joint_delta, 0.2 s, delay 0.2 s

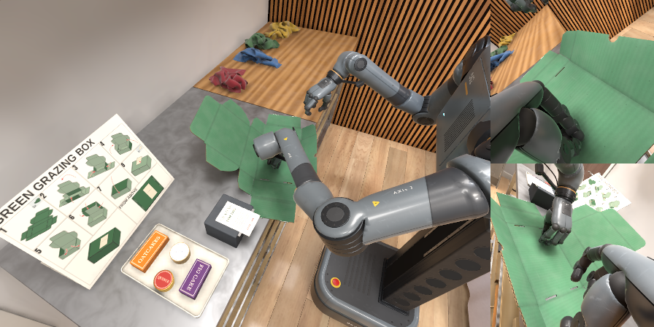R joints 0 25 0 124 55 -83 -32, 490 -210 925, 9 11 -99, 59 80 14, 29, tips 17 15 108, 27 78 109, 6 44 75, -13 40 67. L joints 48 41 -64 91 84 -49 -39, 546 29 818, 1 0 -100, -9 100 0, 0, tips 14 -40 121, 24 -48 124, 6 -51 124, -13 -52 121. Torso joints 692. Base. Camera 356 658 1555, 30 -59 -75, -89 -45 -1

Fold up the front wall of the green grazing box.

R549528520447527468486499t500499500i500500500m500500500r500500499 L496496495494499502498500t501500500i500495502m500499501r499499500 B500500500
